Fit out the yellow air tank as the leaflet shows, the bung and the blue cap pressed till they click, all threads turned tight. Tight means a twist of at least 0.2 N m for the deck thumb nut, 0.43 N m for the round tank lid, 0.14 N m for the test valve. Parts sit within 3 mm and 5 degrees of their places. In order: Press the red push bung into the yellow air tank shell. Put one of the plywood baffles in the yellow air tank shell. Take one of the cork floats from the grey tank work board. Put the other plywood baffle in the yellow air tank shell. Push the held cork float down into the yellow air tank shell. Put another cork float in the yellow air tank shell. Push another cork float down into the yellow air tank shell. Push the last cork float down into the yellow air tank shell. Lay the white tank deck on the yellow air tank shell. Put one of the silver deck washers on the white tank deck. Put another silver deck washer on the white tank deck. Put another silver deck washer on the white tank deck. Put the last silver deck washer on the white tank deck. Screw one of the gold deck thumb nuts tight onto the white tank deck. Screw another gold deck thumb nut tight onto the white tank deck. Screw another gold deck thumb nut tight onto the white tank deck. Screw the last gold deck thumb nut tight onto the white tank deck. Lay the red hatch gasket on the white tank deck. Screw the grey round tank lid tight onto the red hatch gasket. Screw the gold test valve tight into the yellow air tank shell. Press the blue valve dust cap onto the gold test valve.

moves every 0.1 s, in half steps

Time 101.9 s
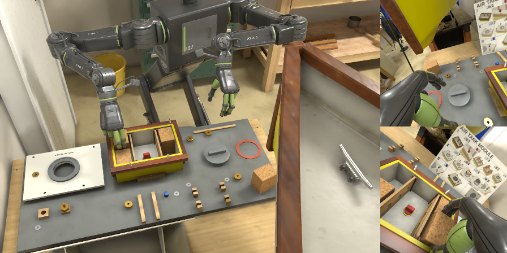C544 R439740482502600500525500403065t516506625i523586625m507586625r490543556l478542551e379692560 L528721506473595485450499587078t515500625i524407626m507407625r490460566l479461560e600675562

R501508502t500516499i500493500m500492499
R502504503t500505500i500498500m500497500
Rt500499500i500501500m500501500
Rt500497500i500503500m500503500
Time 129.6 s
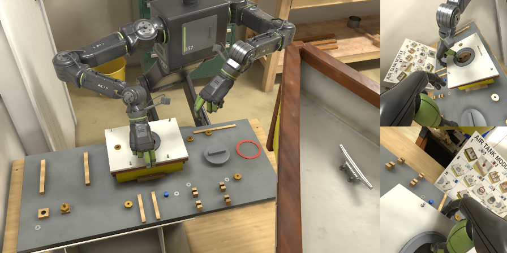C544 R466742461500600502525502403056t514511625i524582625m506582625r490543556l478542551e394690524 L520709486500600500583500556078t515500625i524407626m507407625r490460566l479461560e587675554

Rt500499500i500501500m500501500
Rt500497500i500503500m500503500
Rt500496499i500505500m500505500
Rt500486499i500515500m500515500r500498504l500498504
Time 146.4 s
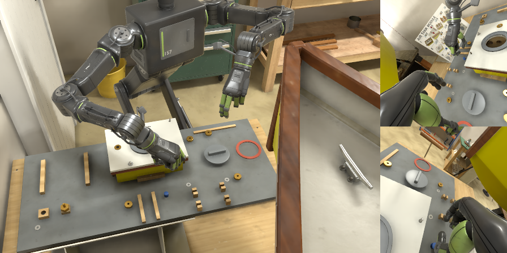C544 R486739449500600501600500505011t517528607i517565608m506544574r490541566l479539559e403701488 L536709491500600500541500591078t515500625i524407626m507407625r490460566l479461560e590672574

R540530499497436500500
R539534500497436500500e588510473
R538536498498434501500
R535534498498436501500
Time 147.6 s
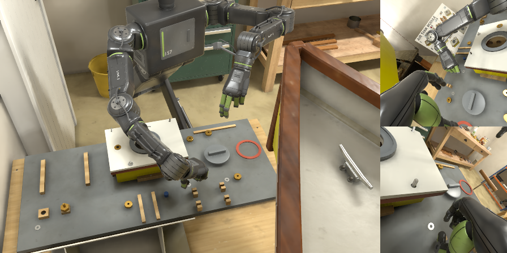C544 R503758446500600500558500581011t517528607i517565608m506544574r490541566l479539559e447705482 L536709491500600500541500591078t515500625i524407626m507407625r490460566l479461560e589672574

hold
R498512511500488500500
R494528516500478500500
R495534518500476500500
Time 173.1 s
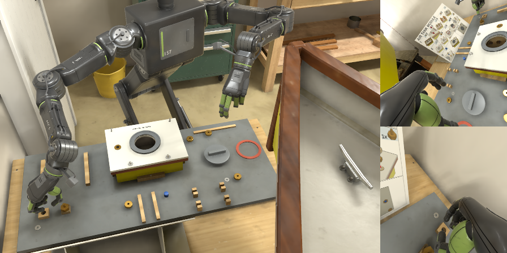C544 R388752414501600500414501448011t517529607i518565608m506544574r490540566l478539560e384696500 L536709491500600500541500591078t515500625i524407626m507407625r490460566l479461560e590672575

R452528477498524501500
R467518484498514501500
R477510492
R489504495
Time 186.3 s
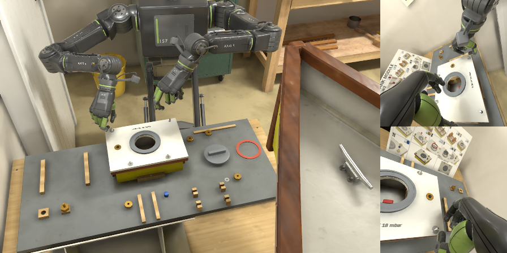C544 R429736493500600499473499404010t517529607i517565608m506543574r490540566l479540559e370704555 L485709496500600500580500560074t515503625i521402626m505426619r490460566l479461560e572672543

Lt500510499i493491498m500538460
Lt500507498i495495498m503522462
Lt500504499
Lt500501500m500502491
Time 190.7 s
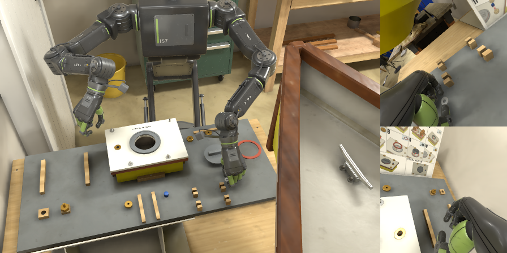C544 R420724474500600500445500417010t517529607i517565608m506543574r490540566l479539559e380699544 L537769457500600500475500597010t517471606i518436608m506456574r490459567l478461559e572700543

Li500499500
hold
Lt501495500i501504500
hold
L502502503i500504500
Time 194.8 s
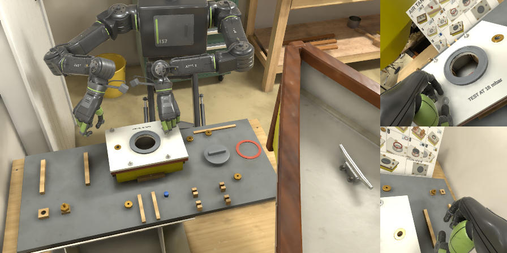C544 R420724474500600500445500417010t517529607i517565608m506543574r490540566l479539559e380699544 L480744497500600500476500597010t517471607i518435608m507456574r490460566l479461560e549687535

L502510503
hold
hold
Lt500499500i500502500
Lt500495500i500504500
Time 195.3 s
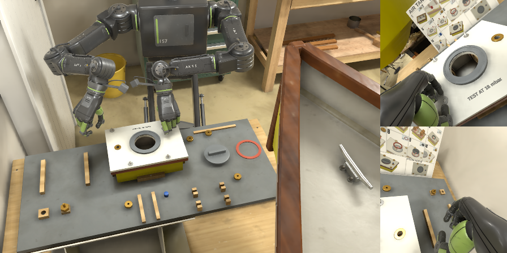C544 R420724474500600500445500417010t517529607i517565608m506543574r490540566l479539559e380699544 L479744497500600500476500597009t517470606i518435607m507456574r490460566l479461560e549688535

L501502502i500504501
Li500504501
L502500503i500504501
Lt501501499i500501499m500500499l500500499
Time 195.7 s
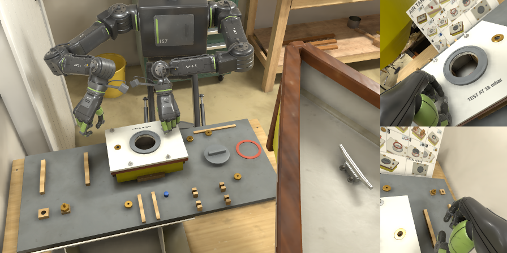C544 R420724474500600500445500417010t517529607i517565608m506543574r490540566l479539559e380699544 L479744497500600500476500597004t517467607i518439608m507456574r490460566l479461560e549688535

Lt501499498i501503498m500500497r500500497l500500497
Ll501500497
Lt500496499i500503499m500500497r500500497
Lt500497499m500500497r500500497l501499498
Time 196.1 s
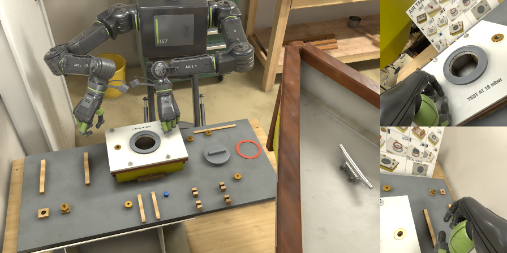C544 R420724474500600500445500417010t517529607i517565608m506543574r490540566l479539559e380699544 L479744497500600500476500597004t518467606i518439607m507456571r490460563l479461557e549688535

Lm500500497l500500498
Lm500500497r500500497l500500498
L503492505i501504499m500500497l500500498
L506480508
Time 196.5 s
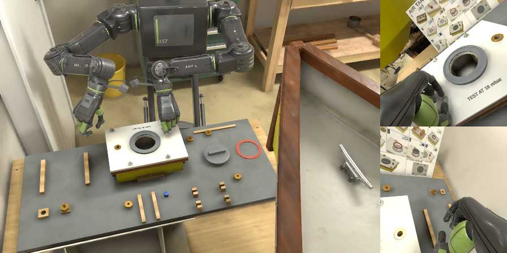C544 R420724474500600500445500417010t517529607i517565608m506543574r490540566l479539559e380699544 L479744497500600500476500597004t518467606i518439607m507456568r490460560l479461554e549687535

L514472517m500499498r500499499l500499499
L522472531t500498499i500503499l500499499
L524478534r499498500l500499500
L522484528m500500501l500500501
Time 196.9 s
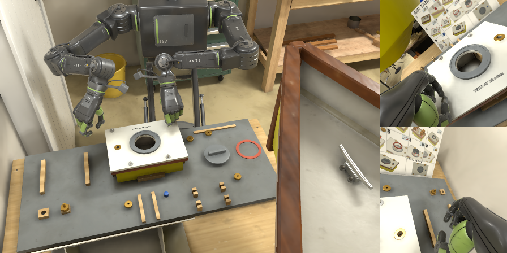C544 R420724474500600500445500417010t517529607i517565608m506543574r490540566l479539559e380699544 L483739502500600500476500597005t518467606i518440608m507455565r490459559l479460553e553685536

L514490517m500501502r500499501
Lr500500501
L501498504
hold
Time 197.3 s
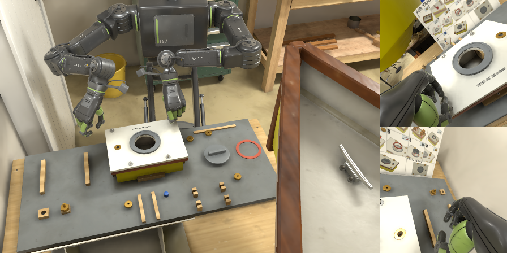C544 R420724474500600500445500417010t517529607i517565608m506543574r490540566l479539559e380699544 L485738504500600500476500597004t518467606i518440608m507456567r490458560l478460554e555685536

hold
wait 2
L504498502
hold
hold
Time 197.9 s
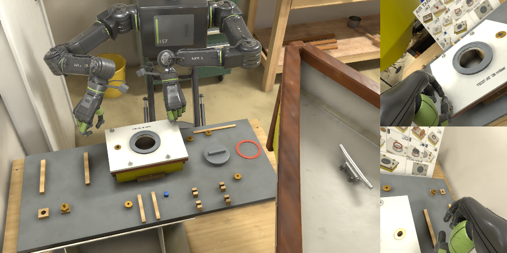C544 R420724474500600500445500417010t517529607i517565608m506543574r490540566l479539559e380699544 L485738505500600500476500597004t518467606i518440608m507456567r490458560l478460554e555685536

L502502510
L503504518502498499500
L503506518
L501508512
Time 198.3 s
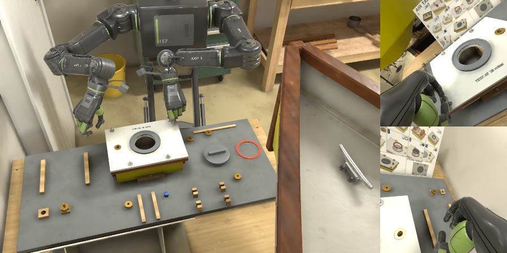C544 R420724474500600500445500417010t517529607i517565608m506543574r490540566l479539559e380699544 L485739507500600501475499597004t518467606i518440608m507456567r490458560l478460554e555685536

L502508506
L502506503
L501506502
L501504502
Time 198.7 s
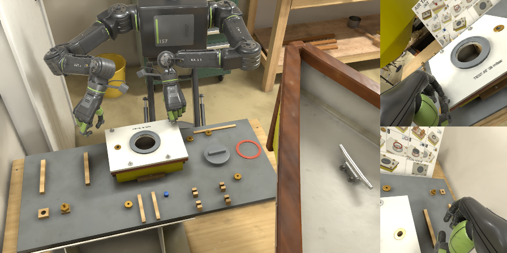C544 R420724474500600500445500417010t517529607i517565608m506543574r490540566l479539559e380699544 L485741508501600501475499597004t518467606i518440608m507456567r490458560l478460554e555686536

L501502502
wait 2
L502498503
hold
L502502503t499499499m500500501r500500501l501500501
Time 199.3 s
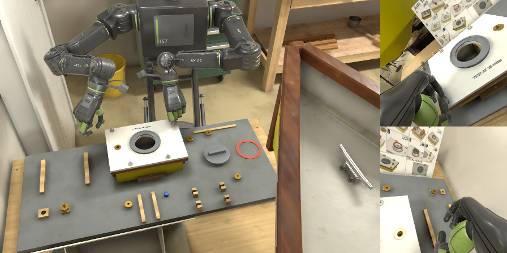C544 R420724474500600500445500417010t517529607i517565608m506543574r490540566l479539559e380699544 L485741508501600501475499597004t518467606i518440608m507456567r490458560l478460554e555687536

L501506502500502500500
L501508502
L504508502t500499500i501502499e500500500
Li500501500e500498500
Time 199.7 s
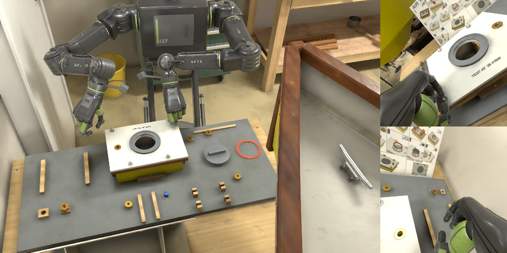C544 R420724474500600500445500417010t517529607i517565608m506543574r490540566l479539559e380699544 L485743508501600501476499597004t517467606i518440608m507456568r490458561l479460555e555687536

Lt500501500i500499500
Lt500503500i499496500
L501498502t500504500i499495500
Lm500500503r500500502l500500502
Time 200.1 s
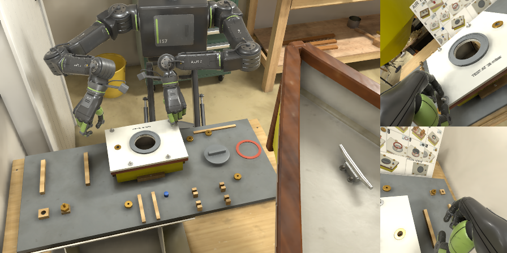C544 R420724474500600500445500417010t517529607i517565608m506543574r490540566l479539559e380699544 L485743508501600501476499597009t517470606i518436608m507456568r490458561l479460555e555687536

L501496502i500499500m500500504l500501503
L502486503m500500504r500500502
L502474503m500500503r500500502l500501502
L501466502
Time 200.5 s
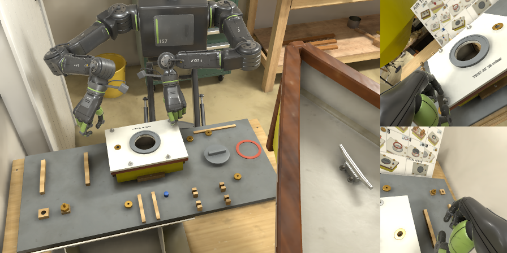C544 R420724474500600500445500417010t517529607i517565608m506543574r490540566l479539559e380699544 L485742508501600501476499597010t517471606i517435608m507457572r490459563l479461558e555686536

L501466502r500500502l500500501
L501478502m500500501r500501501
Lr500501501
L502498503r500501501l501500501
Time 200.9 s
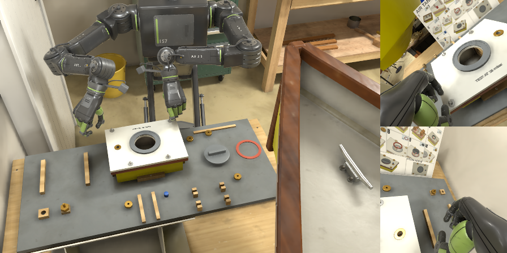C544 R420724474500600500445500417010t517529607i517565608m506543574r490540566l479539559e380699544 L485737508501600501476499597010t517471606i518435608m507457574r490460566l479461559e555684536

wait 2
Lt501503505i499496506
Lt501513514i498484515
Lt501526517i498469515
Lt498534511i499467507
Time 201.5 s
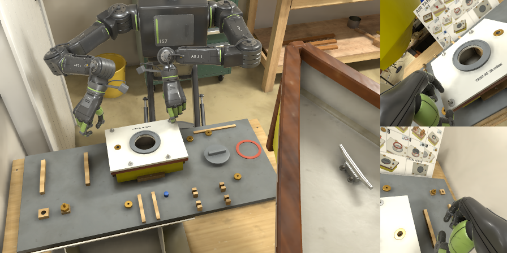C544 R420724474500600500445500417010t517529607i517565608m506543574r490540566l479539559e380699544 L485737508501600501476499597034t518485620i515416624m507457574r490460566l479461560e555684536

Lt498527503
Lt497514499i500491499
Lt498505499
hold
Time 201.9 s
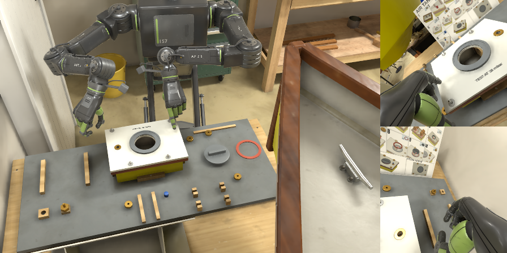C544 R420724474500600500445500417010t517529607i517565608m506543574r490540566l479539559e380699544 L485737508501600501476499597071t516511623i515394624m507457574r490460566l479461560e555684536

R498498501 L504496502t500494501i500505501
R481498494500502500500 L521484502501498502500t500484501i500512501
R461496486500506500500 L544476504500494503500t500484501i500512501
R438496477500514500500 L566490503498488501500t500488500i500509499e554494514
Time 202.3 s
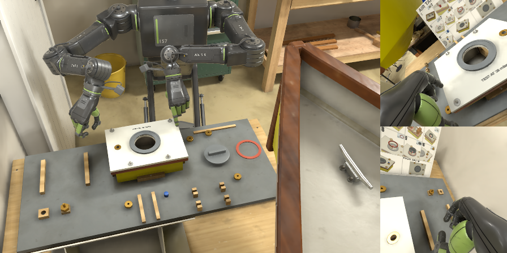C544 R415724472500600501443501418010t517529607i517565608m506543574r490540566l479539559e379699545 L489734508500600501474499597050t515498624i515408626m507457574r490460566l479461560e560683537

R422496469498520501500 L576516503498484501500t500488500i500509499e556504517
R422498469498520501500 L564548501500482500500t500487500i500510500
R433498474500516500500 L543570502500484500500t500488500i500512500
R446496479 L528564502500488500500t500501500i500502500
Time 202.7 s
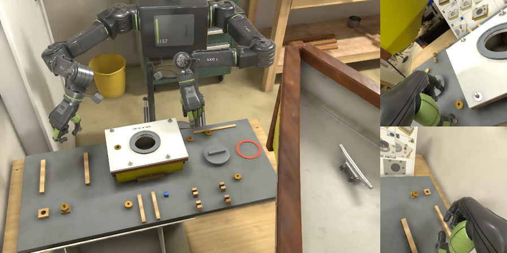C544 R399724466500600501432501426010t517529607i517565608m506543574r490540566l479539559e377697546 L502743508499600500463499593030t515483624i515420626m507457574r490460566l479461560e569688540

R461498486498504501500 L519550503500492500500t500497499i500506499m500500498r500500498l500500498
R479496495 L514534502t500498500i500505500m499500500r499500500l500500499
L511524502r500500501l500500501
L507512503t500499500i500501500m500500501r500500501l500500501
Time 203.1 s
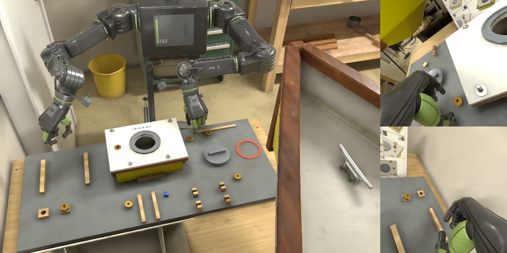C544 R393724463500600500431500428010t517529607i517565608m506543574r490540566l479539559e376697547 L505752508499600500459499591025t515481624i515426625m506457574r490460566l479461559e571693541

Lt501494499i501506499m500500499r500500499l500500499
L501498502t500498500i500503500m500499500r500500499l500500499
Lt500495499i500506499m500500498r500500498l500500498
L500500500t499502501i499498501m500500501r500500501l500500501
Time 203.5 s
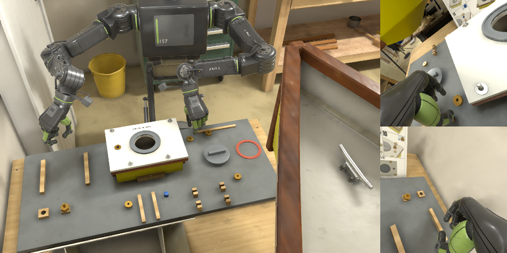C544 R394724463500600500431500428010t517529607i517565608m506543574r490540566l479539559e376697547 L506753508499600501459499591019t515477624i515430625m506456573r490460565l478461558e571693541

L497512495e491504497
L492528489497500500500e484508494
L494536487i500499500
L494536492
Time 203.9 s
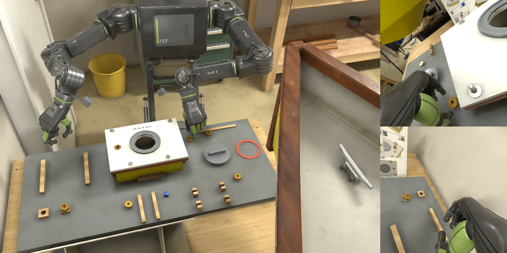C544 R394724463500600500431500428010t517529607i517565608m506543574r490540566l479539559e376697547 L504758506500600500459500591023t515480625i515427626m506457574r490460566l478461560e569695541

L498530497
L500522500
L503514500
L501510502
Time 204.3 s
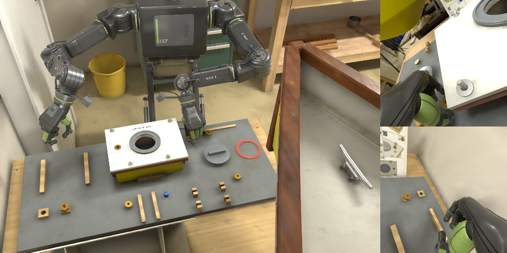C544 R394724463500600500431500428010t517529607i517565608m506543574r490540566l479539559e376697547 L504763505500600499459500591023t514480625i515427626m506457574r490460566l478461560e568698541

Lt501499500
hold
Lt502499500
hold
L504506502499500498500
L502498503
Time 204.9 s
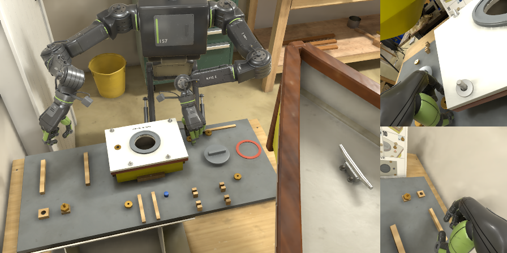C544 R394724463500600500431500428010t517529607i517565608m506543574r490540566l479539559e377697547 L503764505499600500460500591023t514480625i515427626m506457574r490460566l478461560e568699541

L500492503
hold
L500494503
hold
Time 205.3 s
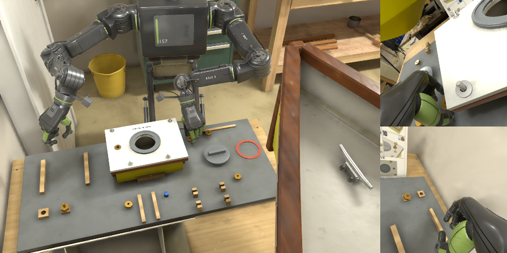C544 R394724463500600500431500428010t517529607i517565608m506543574r490540566l479539559e376697547 L503763505500600500459500591022t516479625i515427626m506457574r490460566l478461560e567698540

Lt499501500
Lt499495500i500506500
hold
Lt500494500i500506500
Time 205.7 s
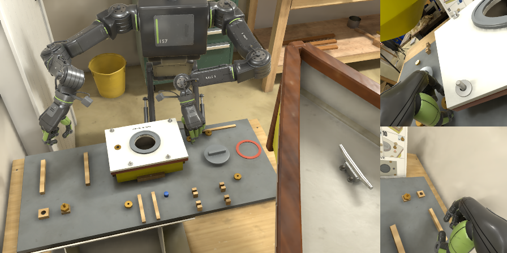C544 R394724463500600500431500428010t517529607i517565608m506543574r490540566l479539559e376697547 L503763505500600499459501591017t515475625i515431626m506457574r490460566l478461560e567698540

Lt500495500i500507500
Lt500495500i500507500
Lt500495500i500507500
Lt501494498i501507498r500500499l501500499
